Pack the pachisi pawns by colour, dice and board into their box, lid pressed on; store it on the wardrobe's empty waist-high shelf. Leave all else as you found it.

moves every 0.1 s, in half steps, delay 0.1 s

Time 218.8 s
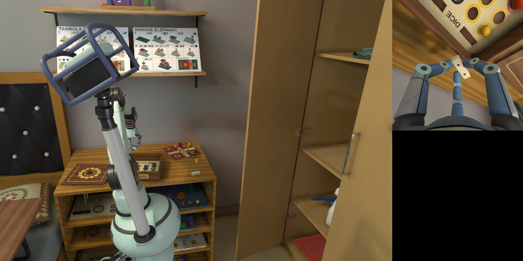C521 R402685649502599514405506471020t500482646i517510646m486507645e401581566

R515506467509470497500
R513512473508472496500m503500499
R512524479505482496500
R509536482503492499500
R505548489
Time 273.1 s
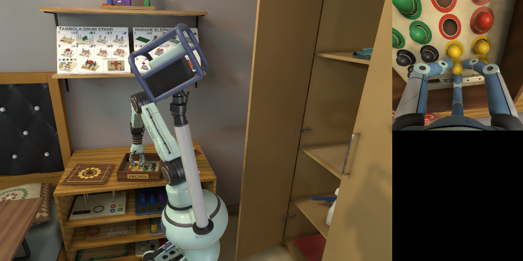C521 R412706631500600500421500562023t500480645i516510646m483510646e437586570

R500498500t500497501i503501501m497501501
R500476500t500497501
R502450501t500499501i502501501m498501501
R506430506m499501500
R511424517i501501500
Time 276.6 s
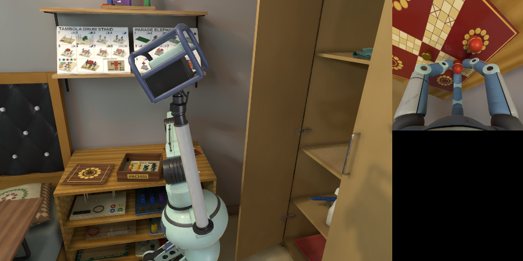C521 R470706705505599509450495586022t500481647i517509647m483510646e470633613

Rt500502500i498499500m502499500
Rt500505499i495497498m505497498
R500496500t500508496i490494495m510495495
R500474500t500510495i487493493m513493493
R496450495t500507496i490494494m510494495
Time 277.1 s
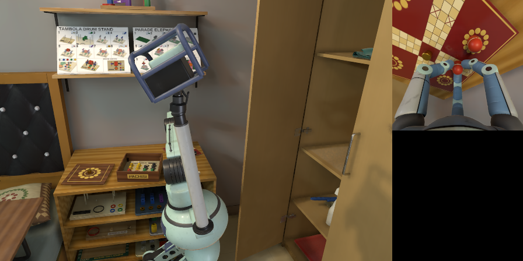C521 R470705705505599509450495586017t500484646i515508646m485509646e470633613

R483438475500504500500t500506497i491495495m508495496
R470442451500508500500
R455454430500510500500t500507497m509495496
R446468414500510500500t500508497i490495495m510495495
R445478409500512500500
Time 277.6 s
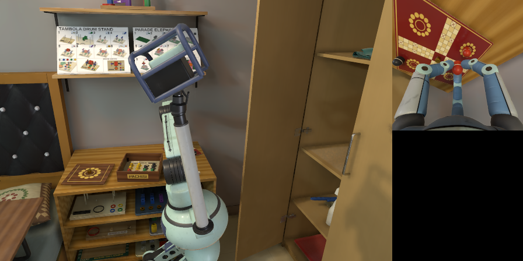C521 R462691693505599509455494589017t500483646i514508646m485508645e464613605

R443482405498512499500
R444484408497512501500
R442484407497512501500
R443486405497512501500t500506497i491495496m508495496
R442488407498512499500i492495496
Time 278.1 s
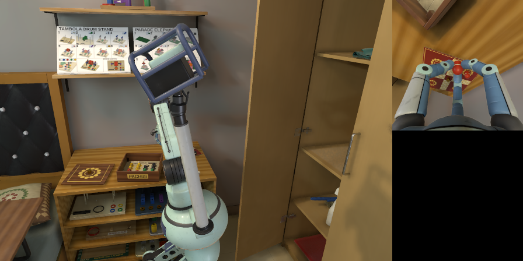C521 R447686668507599509465494593017t500484646i514508646m485508645e454591586

R442492407498512499500m508496496
R442494409497512501500
R445494409499512502500
R444496408499512502500
R442498407497512501500
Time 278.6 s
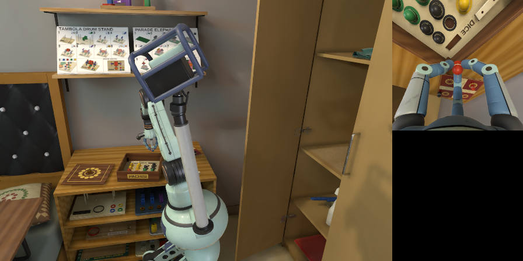C521 R431685643508599508475494597017t500483646i515508646m486509645e447579568

R441502408497512501500
R444504410500512500500
R446506412500512500500
R453518426497510501500
R467534445497508501500
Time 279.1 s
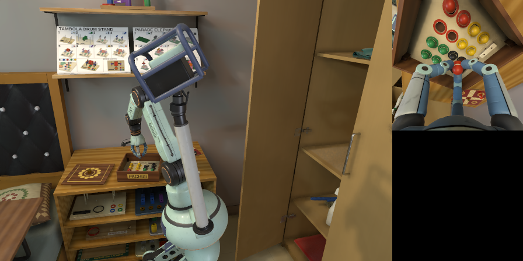C521 R416686619509599508486494599017t500483646i515508646m486509645e443574552

R482548469
R492554487
R498552496
R500544500
R500524500
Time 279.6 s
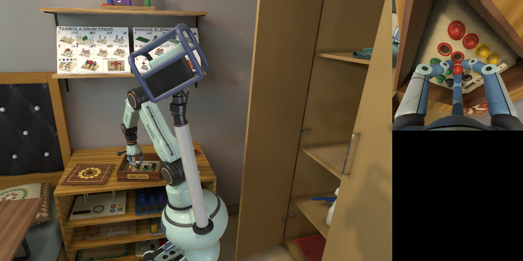C521 R412699613509599506489495599017t500483646i515508646m486509645e438577553

R500508500i490496495m508495496
hold
hold
R500512500
R500522500
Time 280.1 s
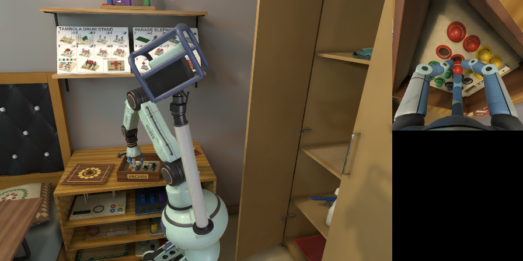C521 R412701613509599506489495599017t500483646i514508646m485508645e437578555

R500524500
R501518498t500505498i493496497m507497497
R500510500t500502499i498499499m502499499
R500504500t500499500i501501500m499500500
Rt500496500i503502500m497501500
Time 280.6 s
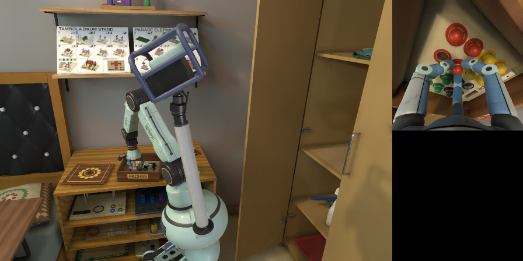C521 R412705613509599506489495599018t500483646i515509646m485509646e435580557

Rt500495500i504502500m496502500
hold
Rt500496501m498501500
R501498498t500496502i503502501
R500476500t500496502i503502501
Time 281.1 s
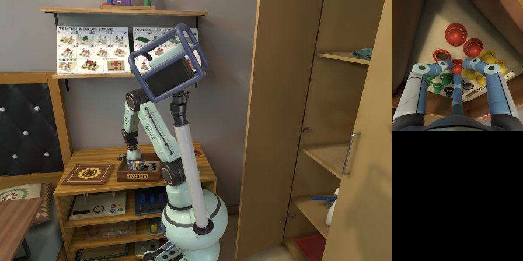C521 R412705613508599506489495599026t500480645i518511645m481511646e435580557

R500450500t500496501i502501500
R503428507t500499500i501500500
R510424521m499501501
R526440551498492503500i501500501
R541466575497484505500
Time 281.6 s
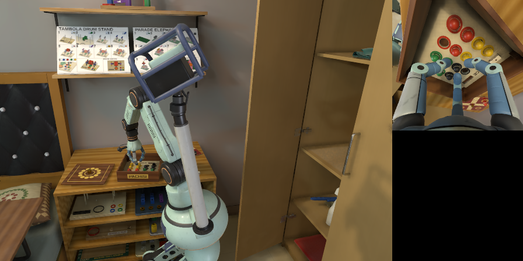C521 R414690616508599506488495599030t500477646i520511646m480511646e440575552

R549484592498480506500t500499500
R552494599498480506500
R553500597498482506500
R555502598498482506500
R552504596499482504500
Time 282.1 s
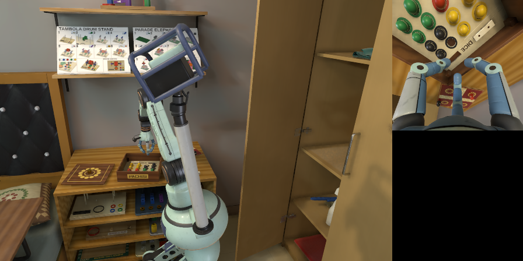C521 R427687641501600504471496596031t500476646i520512647m480512647e446578565

R550506598499482504500
R552508596498482506500
R552510596500482507500
R552514596501482506500
R552516596499482504500
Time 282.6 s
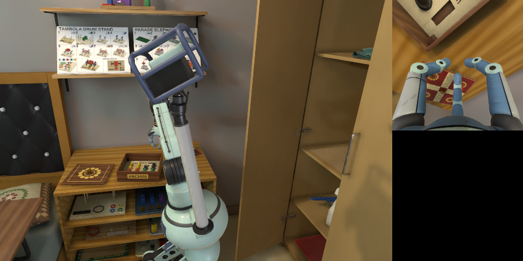C521 R441688667494600502455496589031t500476646i520512647m480512647e453590585

R552518596498484506500
R552518596500484507500
R547518589501484506500
R541520580499486504500
R527528556501490503500
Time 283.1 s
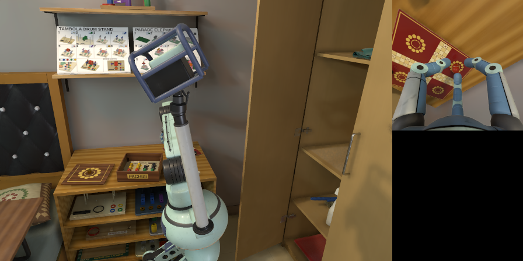C521 R455693692489599499442495581031t500476646i520512647m480512647e464614605

R515536529
R502524511502498501500
R499510504
hold
hold
